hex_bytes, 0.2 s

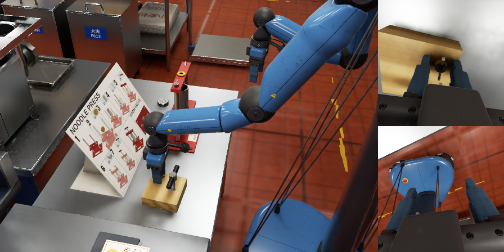R 266 753 1242, 0 100 0, 40 0 92, 74. L -93 925 868, 0 100 0, 21 0 98, 34. Base. Camera 1698, 0 63 77, 100 -1 0

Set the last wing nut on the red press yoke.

800800800800800800354800800800800800800FFF800800800
